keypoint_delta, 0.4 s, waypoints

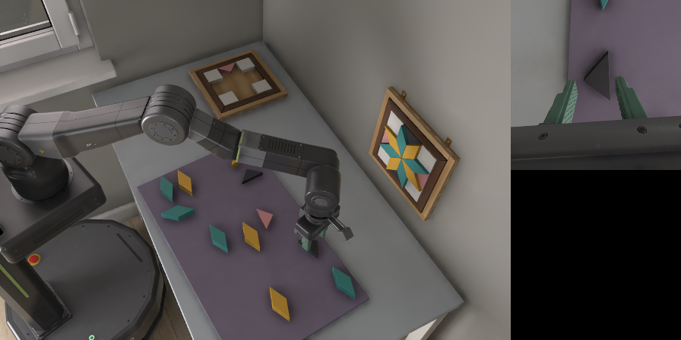R 146 1120 624, 0 100 0, -72 1 -69, 45. Base. Camera 1169, 0 80 60, 100 0 0

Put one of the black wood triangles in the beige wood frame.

R499518500471500472529499526 B500500500
